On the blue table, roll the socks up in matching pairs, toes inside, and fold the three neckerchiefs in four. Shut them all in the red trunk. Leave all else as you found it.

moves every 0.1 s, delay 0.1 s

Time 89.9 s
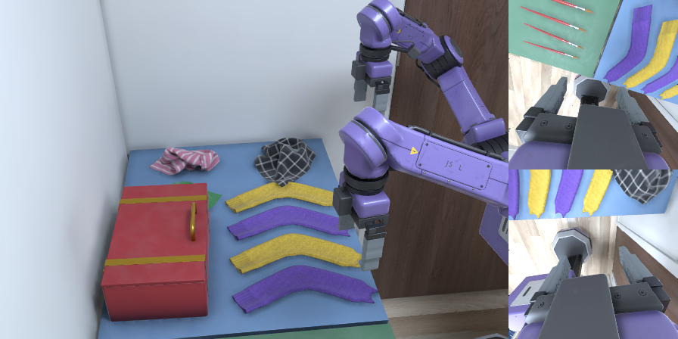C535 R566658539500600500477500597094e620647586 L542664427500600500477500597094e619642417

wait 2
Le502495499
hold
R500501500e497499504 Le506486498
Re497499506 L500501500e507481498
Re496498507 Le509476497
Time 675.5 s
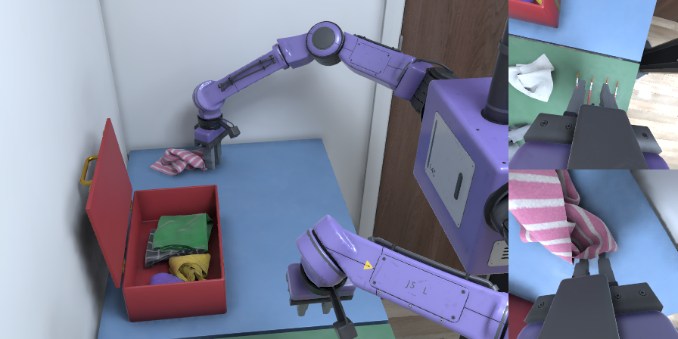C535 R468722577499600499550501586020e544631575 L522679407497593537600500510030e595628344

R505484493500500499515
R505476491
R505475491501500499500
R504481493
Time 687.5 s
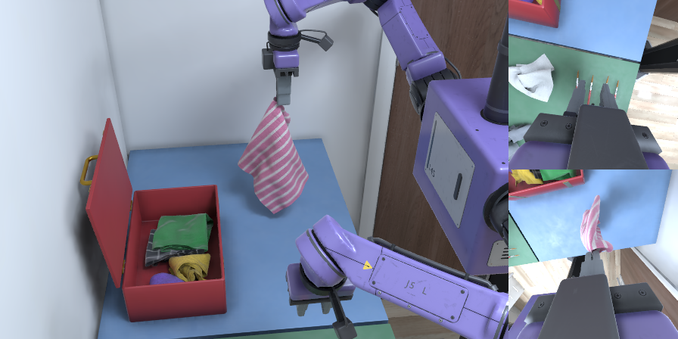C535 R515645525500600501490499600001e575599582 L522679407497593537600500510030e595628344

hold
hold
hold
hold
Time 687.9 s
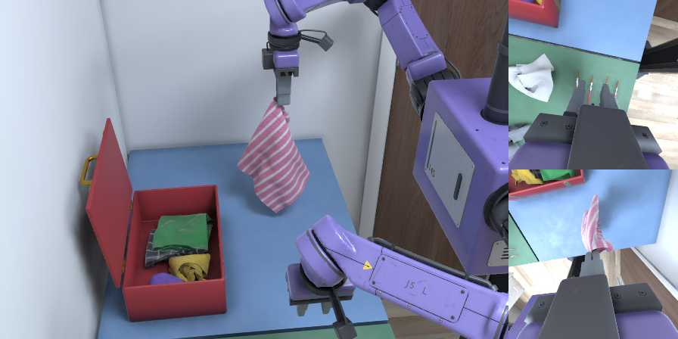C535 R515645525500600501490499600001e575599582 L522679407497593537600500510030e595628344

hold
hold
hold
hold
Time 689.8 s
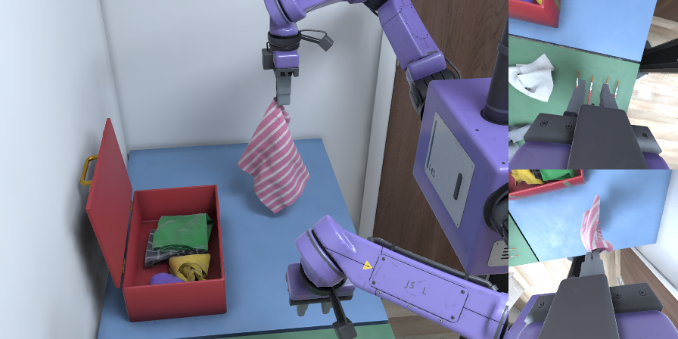C535 R515645525500600501490499600001e575599582 L522679407497593537600500510030e595628344

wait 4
R504499487500500499500
R508499474500500498500
R511498463
R512498459500500498500e490486476
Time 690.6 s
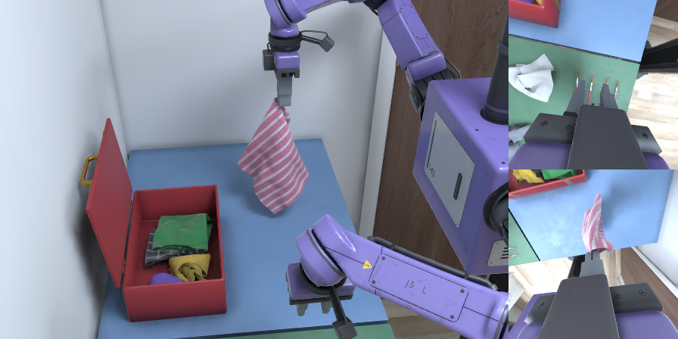C535 R516645521501600501490499600001e574596579 L522679408497593537600500510030e595628344

R512497458500500498500e490487475
R512498458500500497500e489487474
R512498458e490487472
R512498458500500497500
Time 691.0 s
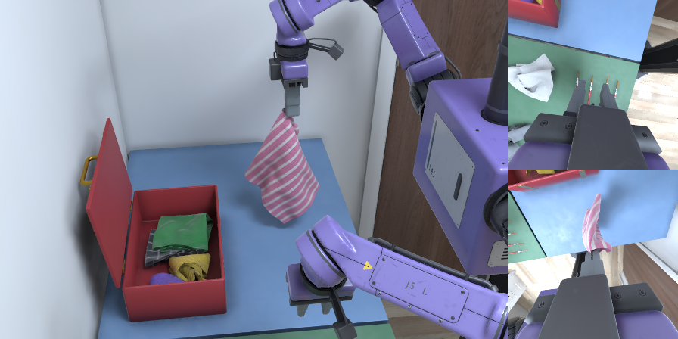C535 R520644507503600501490499600001e571591570 L522679407497593537600500510030e595628344

R511499461
R511501463
R510502466
R510502467
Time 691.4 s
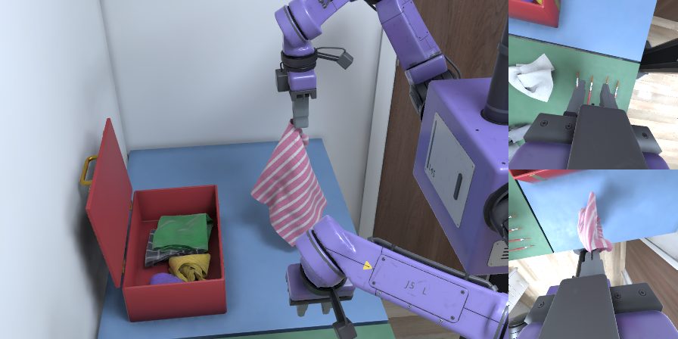C535 R523644495505600502490499600001e569588561 L522679407497593537600500510030e595628344

R509502468e494495479
R509502468e493496479
R509502467e493497479
R509502469
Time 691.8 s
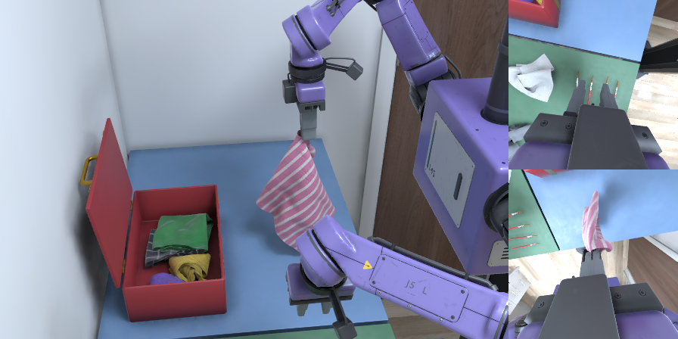C535 R526645484505600502490499600001e567586554 L522679407497593537600500510030e595628344

R507504477
R504505486
R501506494
R500508498
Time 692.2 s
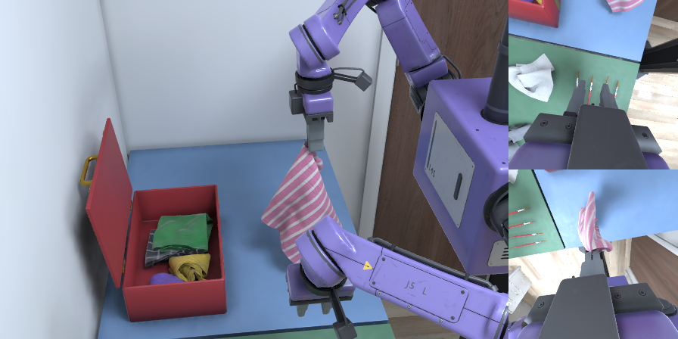C535 R528646477506600502490499600001e566586550 L522679407497593537600500510030e595628344

R500513503
R500519508
R499523512
R499525514
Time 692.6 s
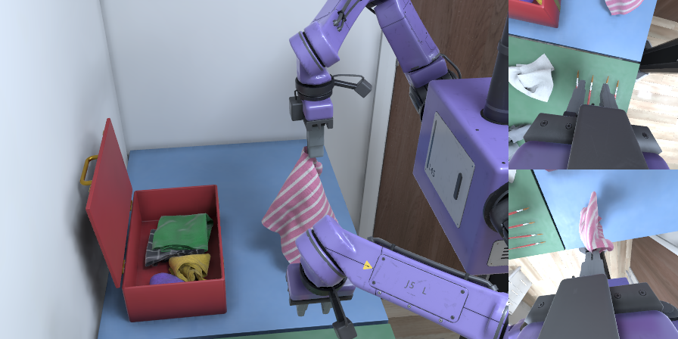C535 R528651478505600501490499600001e565586551 L522679407497593537600500510030e595628344

R498526517
R498527520e495510519
R498528522
R498528523
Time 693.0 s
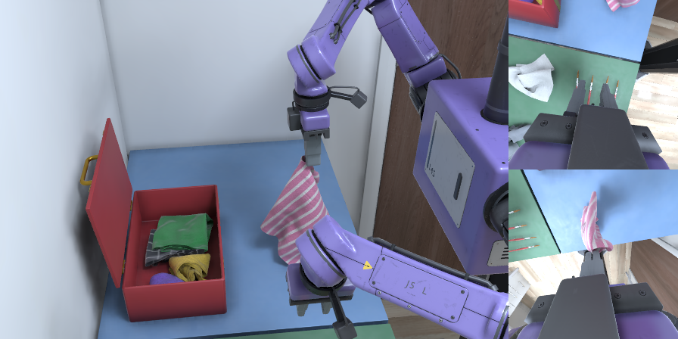C535 R528659483506600501490499600001e564589556 L522679407497593537600500510030e595628344

R498528524
R498528524
R498528524
R498528523e497513520
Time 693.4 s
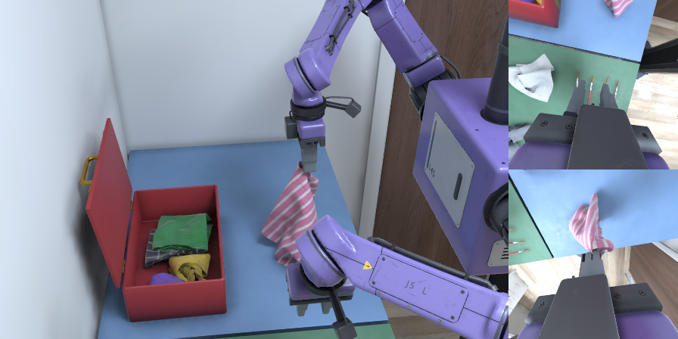C535 R527668491506600501490499600001e563592562 L522679407497593537600500510030e595628344

R498528524
R498528524
R498528525
R498528525
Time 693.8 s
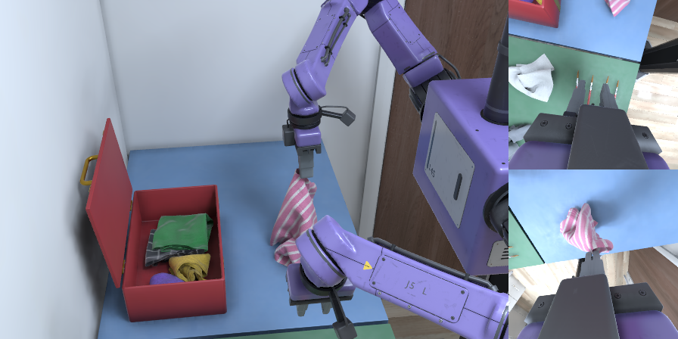C535 R526677498506600501490499600001e562597568 L522679407497593537600500510030e595628344

R498527525
R498528525e499516520
R498528525
R498528525
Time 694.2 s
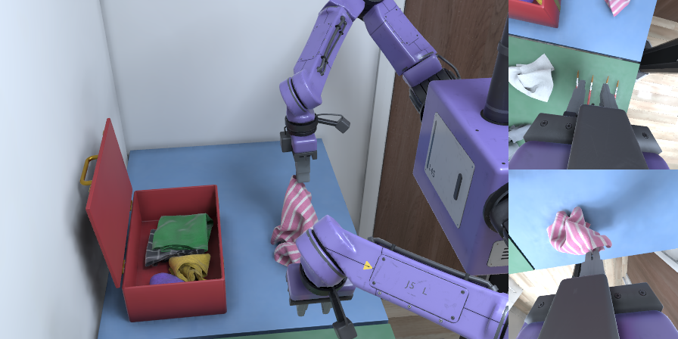C535 R526686506506600501490499600001e562601574 L522679407497593537600500510030e595628344

R498528525
R498528525
R498528526
R497529526
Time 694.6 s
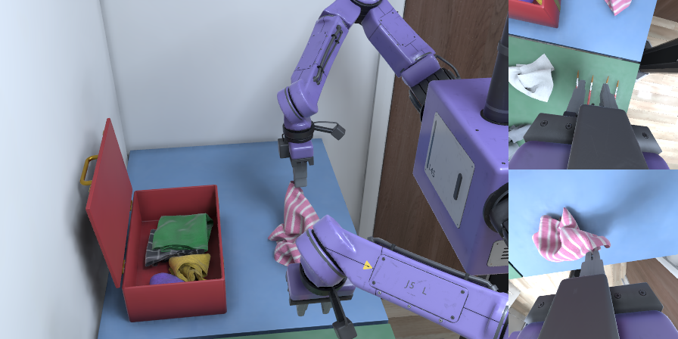C535 R525695514506600501490499600001e562606580 L522679407497593537600500510030e595628344

R498529527e503520519
R498529527
R498529527
R497529528
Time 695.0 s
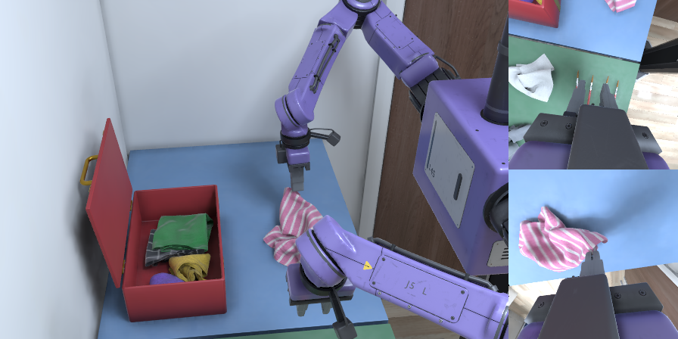C535 R524703522506600501490500600001e563611584 L522679407497593537600500510030e595628344

R497529528
R497527526
R499520519
hold
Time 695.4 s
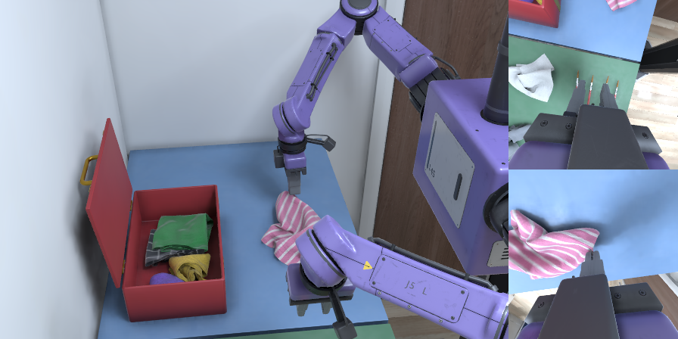C535 R523713532506600501490500600001e564617589 L522679407497593537600500510030e595628344

R500504504
hold
hold
R500500500
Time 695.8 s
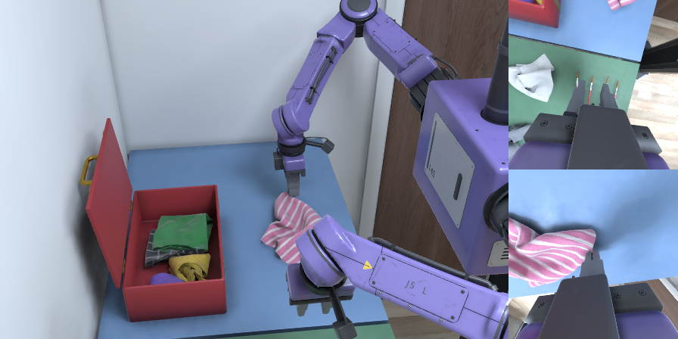C535 R523715533505600501490499600001e565618590 L522679407497593537600500510030e595628344

L500503509499503500500
L500508523496508501500
L500514538494513501500
L500517547492516501500
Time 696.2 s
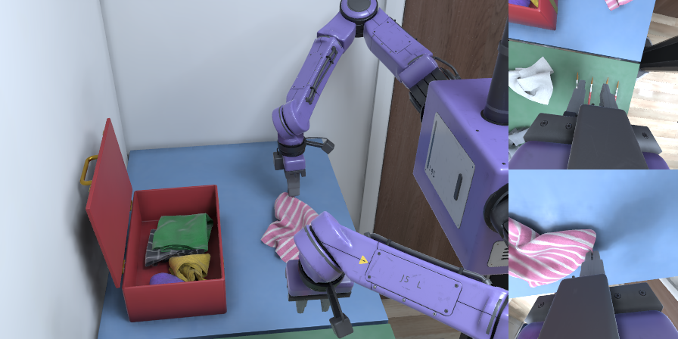C535 R523715533505600501490499600001e565618590 L522681413498594534600501503030e591625346

L500519551492517501500
L501519551491518501500e454478532
L501519551492518502500
L501519551492518502500
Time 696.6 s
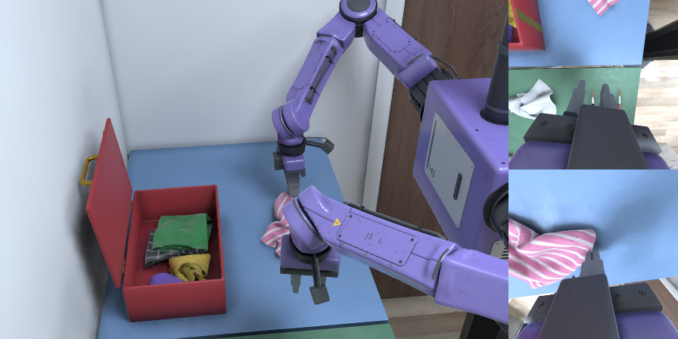C535 R523715533505600501490499600001e565618590 L522687429503597524599501484030e577617356

L500519551492518502500
L500518551492517501500
L500520550492517502500
L501524548493517503500e462500547
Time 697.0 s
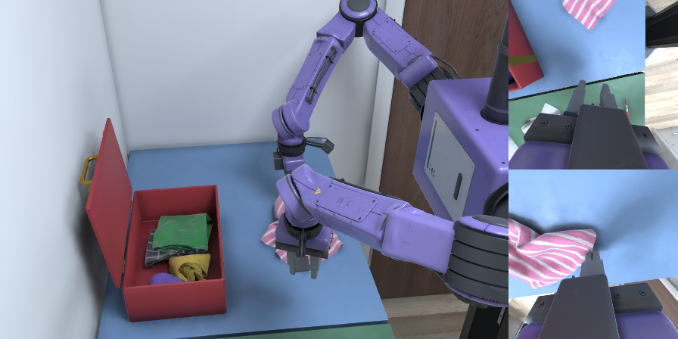C535 R523715533505600501490499600001e564618590 L521693444506599514594500465030e563612371

Re501504503 L502528547494518503500
L503530546495518504500
L503531546495517504500
L504531546496517504500
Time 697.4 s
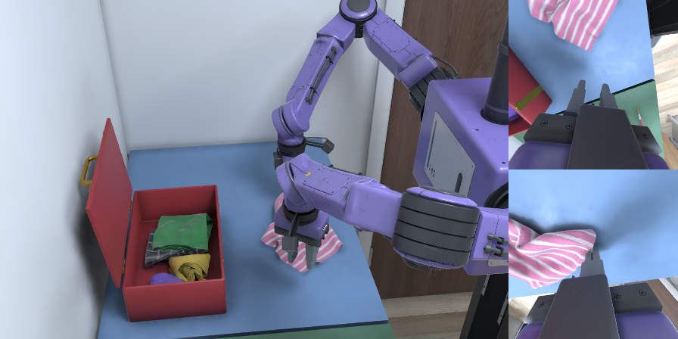C535 R523715533505600501490499600001e565619590 L522702459504600506585499448030e552614386

L504531546496517504500
L503531546496517504500
L503526538496515503500e484517543
L502517525
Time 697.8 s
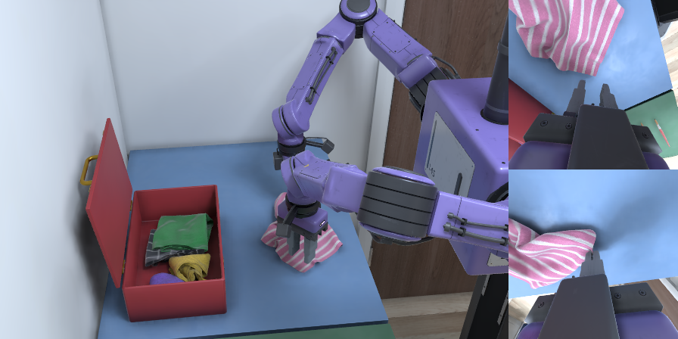C535 R523715533505600501490499600001e565619590 L523712473502600501574499433030e545618402

hold
hold
hold
hold
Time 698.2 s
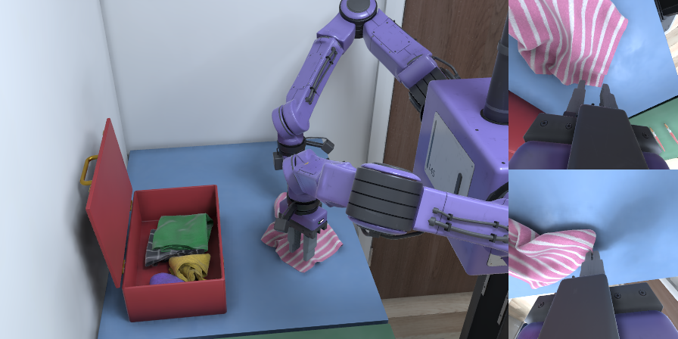C535 R523715533505600501490499600001e565619590 L524713476501600499571499430030e544620405

hold
L499504501
L500509501
L500513501
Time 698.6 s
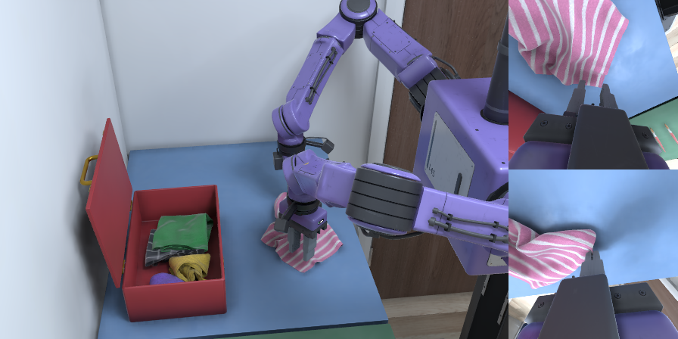C535 R523715533505600501490499600001e565619590 L523714477501600500571499430030e544621405

L500514501
L500514501
L500514501
L500514501
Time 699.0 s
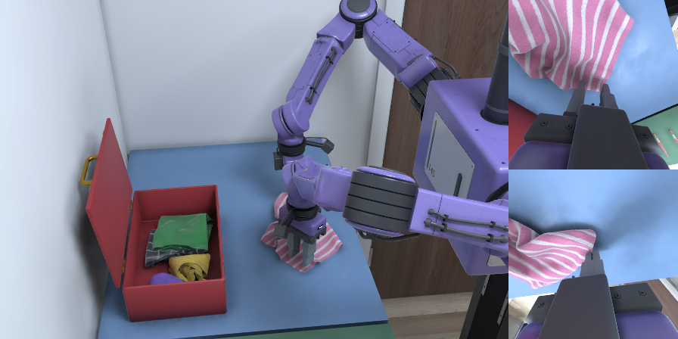C535 R523715533505600501490499600001e565619590 L523718477501600500571499430030e543622406

L500513501
L500509501
L500505500
hold
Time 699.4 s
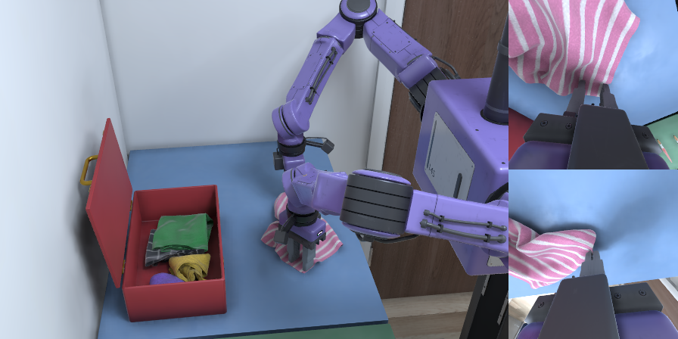C535 R523715533505600501490499600001e565619590 L523722477501600500571499430030e542625408

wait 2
L500501500
hold
L500502500
hold
L500502500500500500494
hold
L499502501500500500490
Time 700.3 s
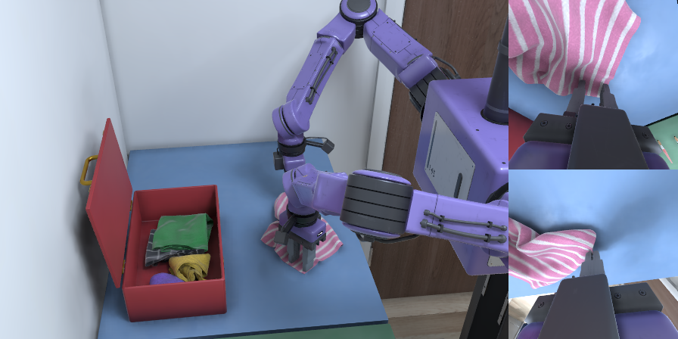C535 R523715533505600501490499600001e565619590 L523722477500600500571499430025e542625408

hold
L498502502500500500493
hold
L498503502500500500496
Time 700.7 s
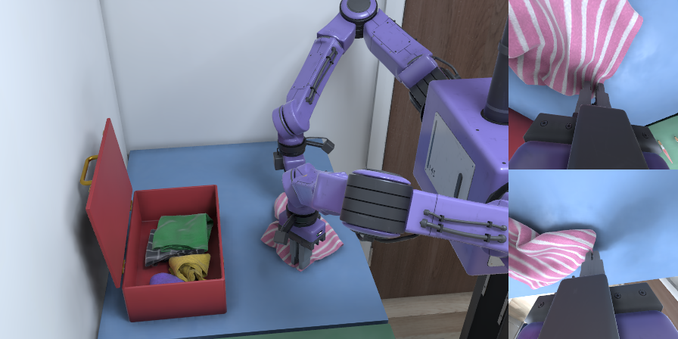C535 R523715533505600501490499600001e565619590 L523722478500600500571499430012e542625408

L498502502
hold
hold
hold
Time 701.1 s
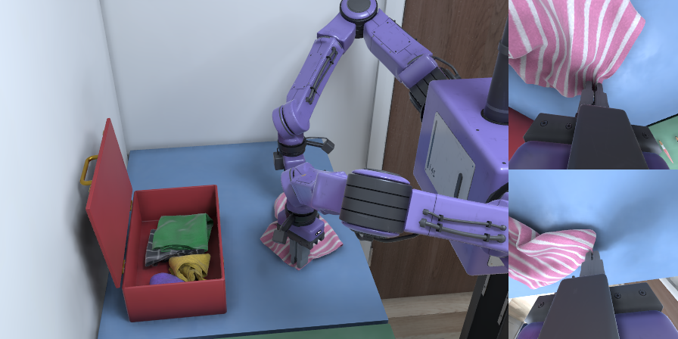C535 R523715533505600501490499600001e565619590 L523722478500600500571499430007e542625409

hold
L500502500500500500495
hold
hold
hold
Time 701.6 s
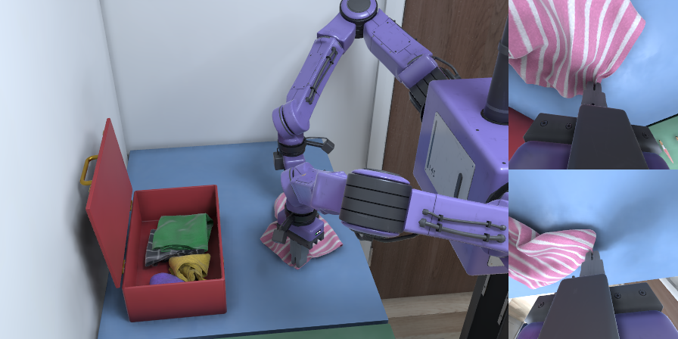C535 R523715533505600501490499600001e565619590 L523722478500600499571499430003e542625409

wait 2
R500493499 L501493499
R499486498500500501500 L502484498
R499479497 L502475496
R500477497 L503470495
R501476497500500501500 L503469495
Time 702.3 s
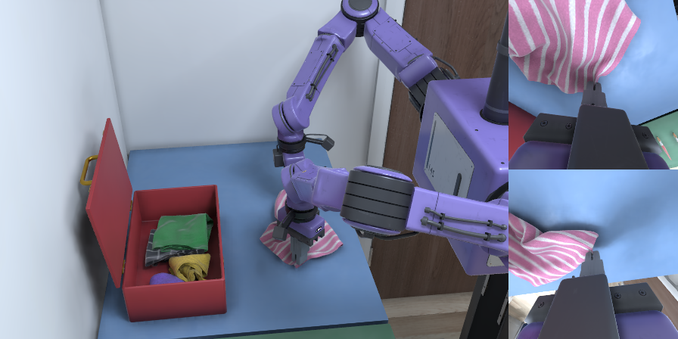C535 R523711533505600501490499600001e567617591 L523718477500600500572500430003e544621407

R500476497 L504469495500500500500
R500474496499500501500 L504468494e509484486
R501471494 L506466492
R501469492500500501500e509491501 L507464491
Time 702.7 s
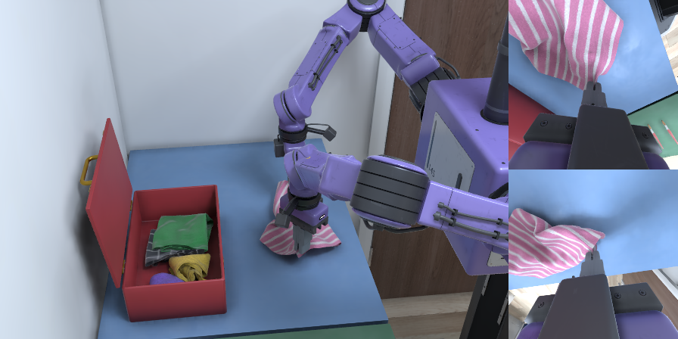C535 R523704532504600501490499600001e569614591 L524709476500600500572500430003e546616404

R501468492 L507463490500499500500
R501468492500500501500 L507463490
R501467492 L508463490
R501467492 L508463490500499500500
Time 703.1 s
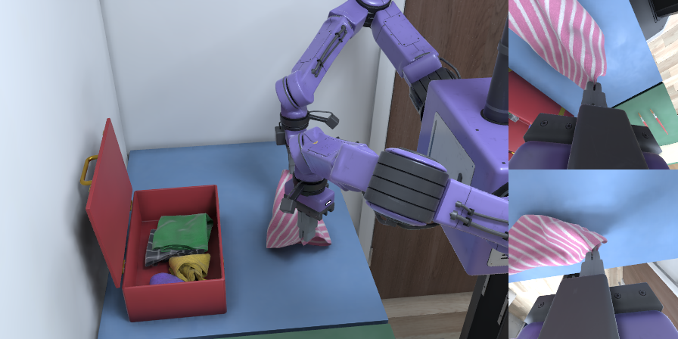C535 R523693529502600501490499600001e572610590 L526696473500600500572500431003e551609398

R501467491500499501500 L508463491e515484485
R501468491 L508463490e514486485
R501468491e506489496 L507464490500499499500
R501468492500500501500e505494498 L507464490
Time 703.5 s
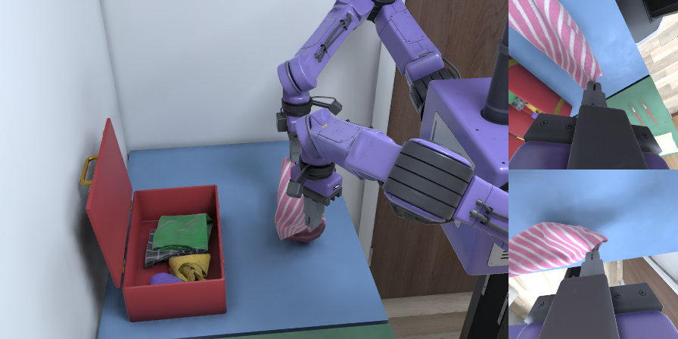C535 R523682526501600501490500599001e575606589 L529684470499600500573501431003e556604393

R501467492e503499500 L507464490
R502468492e501501501 L508463490500499500500
R502470492e499502501 L507464491
R501478494e498501500 L505474493
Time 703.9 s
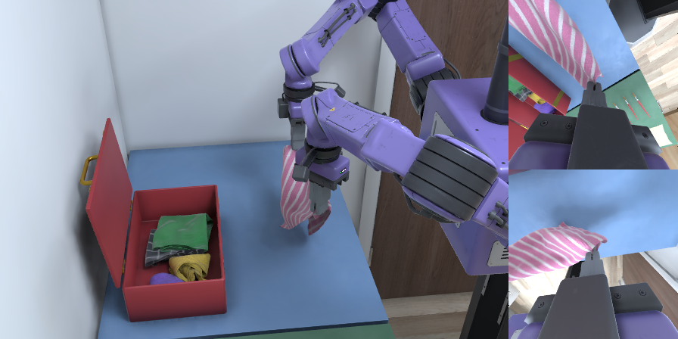C535 R524672524500600501490500599001e576605589 L531672466500600501573501432003e561599389

R500488497500500500500
R500495499
hold
hold
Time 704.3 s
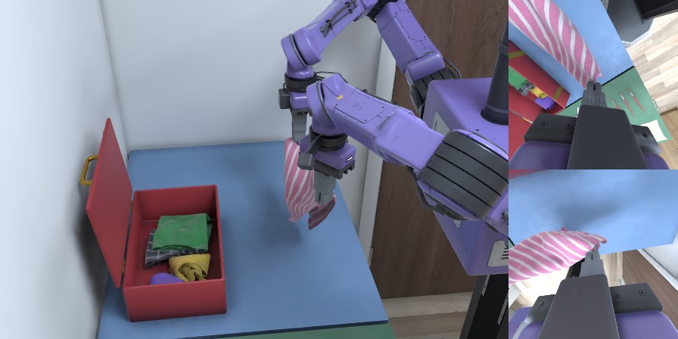C535 R524668523500600501490499599001e575606589 L532667465500600500574500432003e563598388

hold
hold
hold
hold
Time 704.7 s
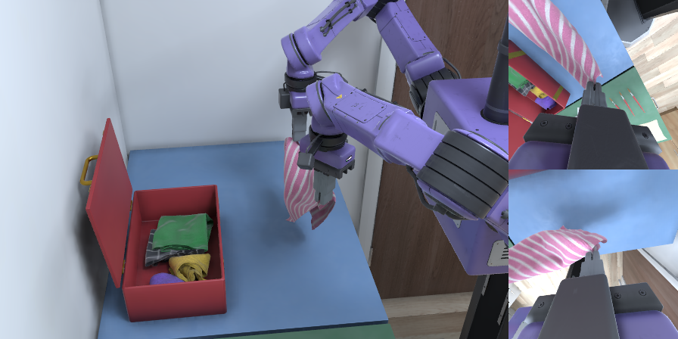C535 R524668523500600501490500599001e575606589 L532667465500600500574500432003e563598388

hold
hold
hold
hold
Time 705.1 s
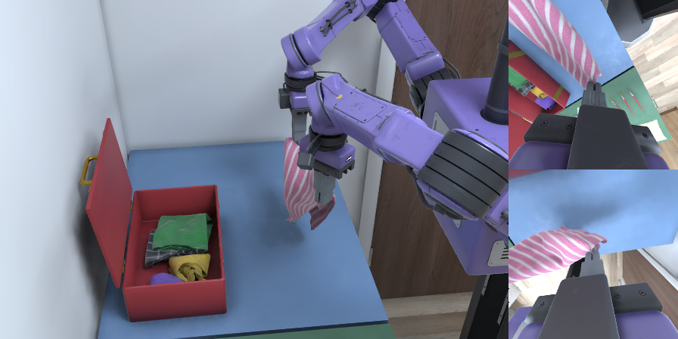C535 R524668523500600501490500599001e575606589 L532667465500600500574500432003e563598388

hold
hold
hold
hold
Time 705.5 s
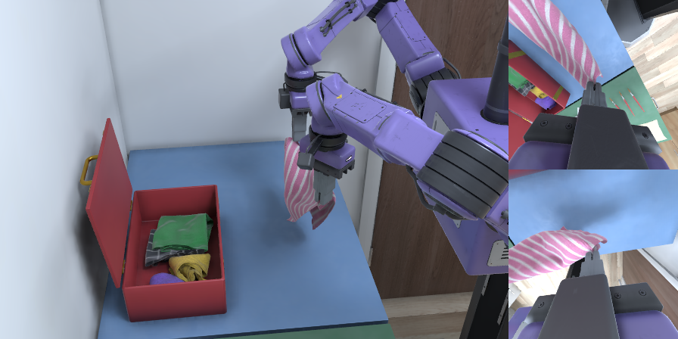C535 R524668523500600501490500599001e575606589 L532667465500600500574500432003e563598388

hold
hold
hold
R499508499 L498508500
R498517498 L495517499
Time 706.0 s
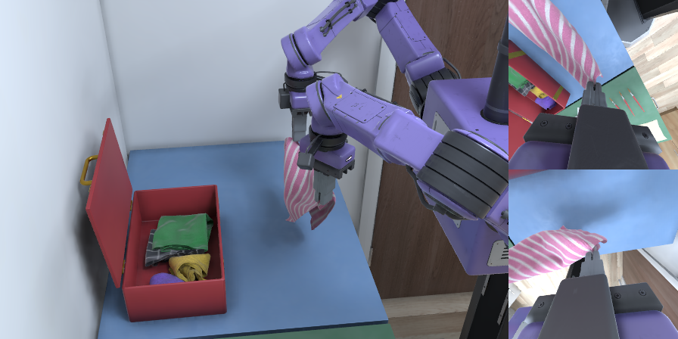C535 R524668523500600501490500599001e575606589 L532667465500600500574500432003e563598388

R497525498 L493524499
R495527498 L491527499
R490526498 L488526499
R486525497 L485526498
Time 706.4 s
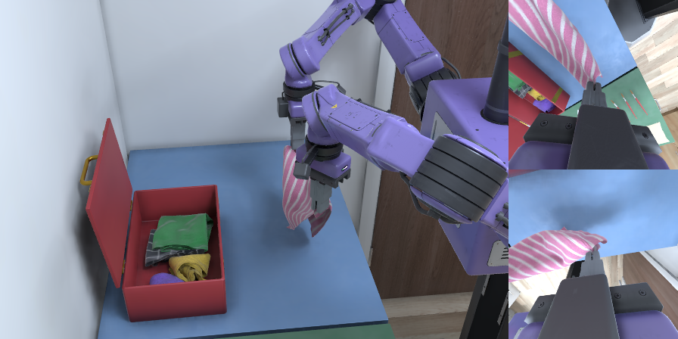C535 R523675522500600501490499599001e572607588 L530675465500600500574500432003e560601389

R481524497e482507494 L481524498
R479524497 L479525498
R478524498 L478524498
R479524498 L478524498
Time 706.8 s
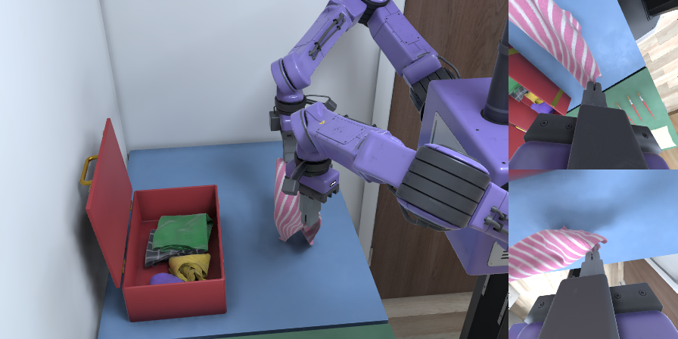C535 R518682521501600501490499599001e568608586 L525682464500600500574500432003e557604390

R479524498 L479524498
R479524498 L479524497e487517504
R479524498 L479523497e488518504
R480523498 L480523497e488518504
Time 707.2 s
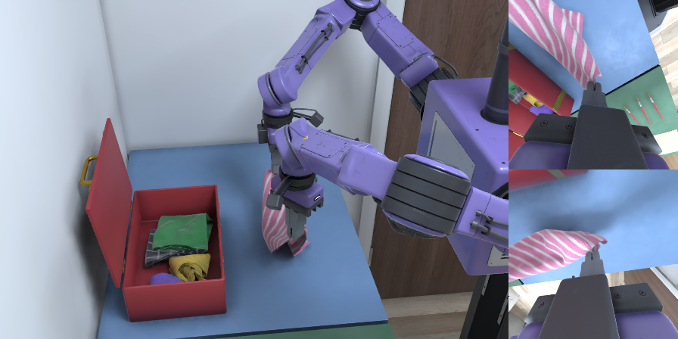C535 R510691521501600501490499599001e560611582 L517690464500600500574500432003e552611392

R480522498 L481522498e490516505
R481521498 L481522498e490516506
R481521498 L481522498e490516506
R481522498 L481521498e490517506
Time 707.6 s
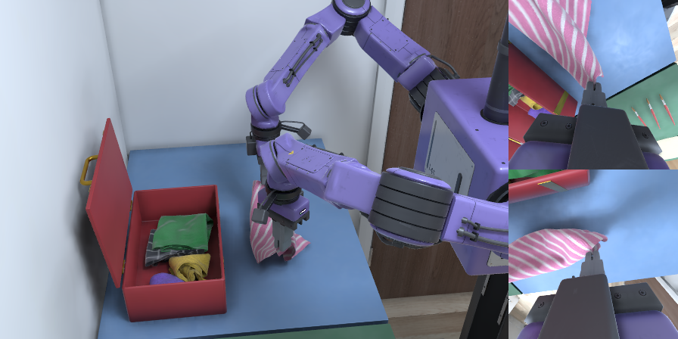C535 R504698520501600501490500599001e555614579 L511697463500600500574500432003e548616393

R481522499 L481522498
R481522498 L481522498
R481521498 L481522498
R482520498e486514491 L482520498
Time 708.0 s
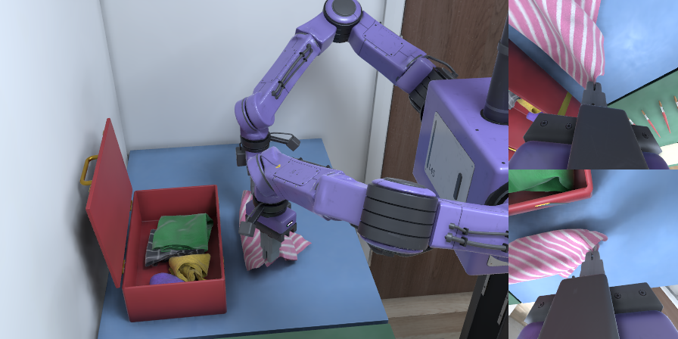C535 R498705519501600501490500599001e550617575 L505705462500600500574500432003e546621395

R487515499 L487515499
L492508499
R497503500
hold
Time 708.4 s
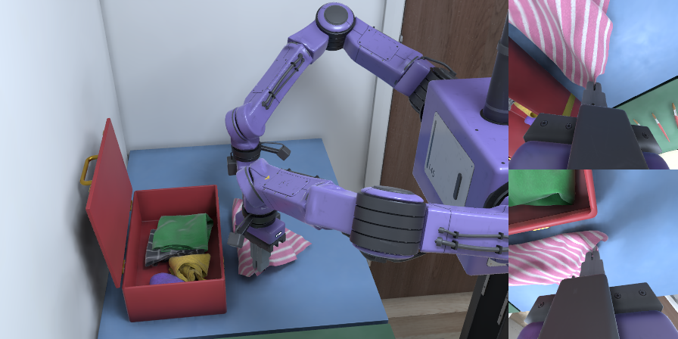C535 R494710519501600501490500599001e547620574 L500709462500600500574500432003e544624397

hold
hold
hold
R500500501500500500514
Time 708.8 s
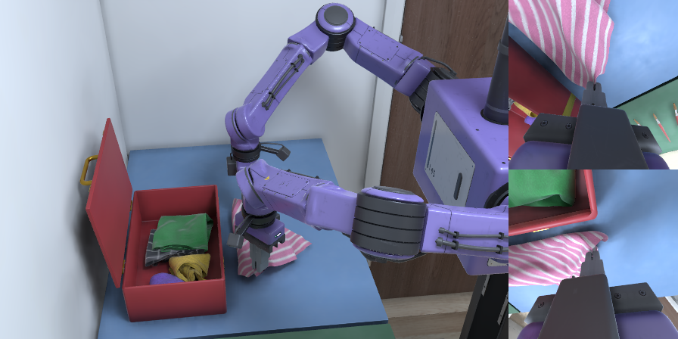C535 R494710519500600500490500599001e547620574 L500709462500600500574500432003e544624397

R500501502500500500528
R500502503
R501501504
R505493504500495500500
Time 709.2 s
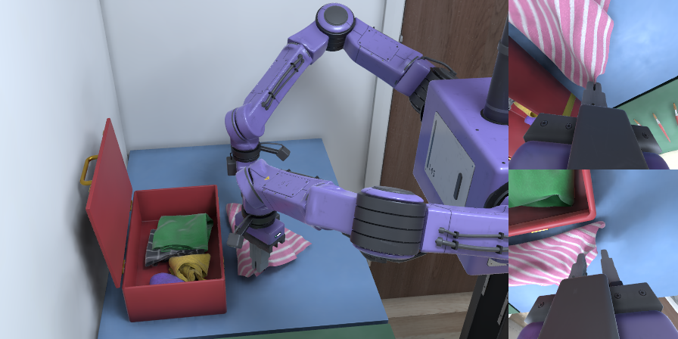C535 R494710520500600500490500599029e547620574 L500709462500600500574500432003e544624397

R511484503500491500500
R515476502500487500500
R518475500500485500503
R522482492500482500500
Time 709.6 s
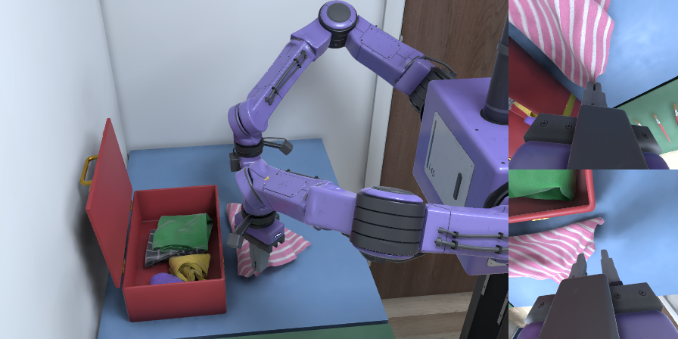C535 R497705521500600500480500598031e551618577 L500709462500600500574500432003e544624397

R528491483500481500500e506497505
R532498476500480500500e501499500
R534501473500479500500e499499498 L500500500
R534502472500479500500e497498495
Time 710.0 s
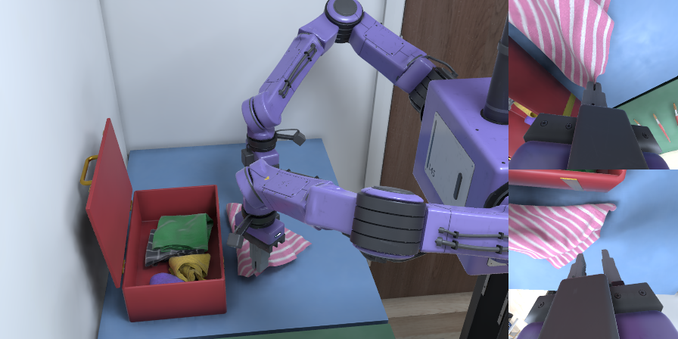C535 R505702516499600500461499592032e553617578 L500709462500600500574500432003e544624397

R534504472500479500500e495498493
R532509473500480500500e492501490
R530516474500480499500
R527520474500481499500
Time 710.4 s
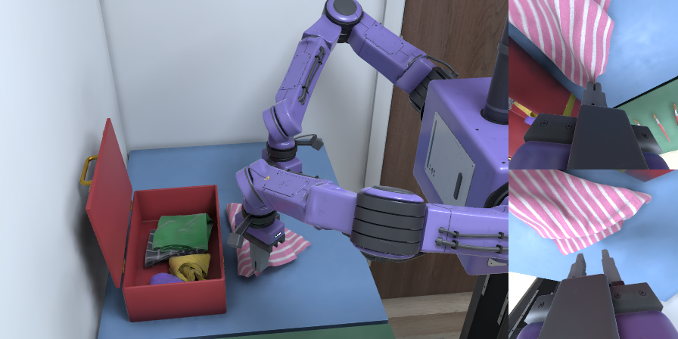C535 R516704507499600501441499580032e550617575 L500709462500600500574500432003e544624397

R525521476500482499500
R518516483500487500500
R511509490
hold
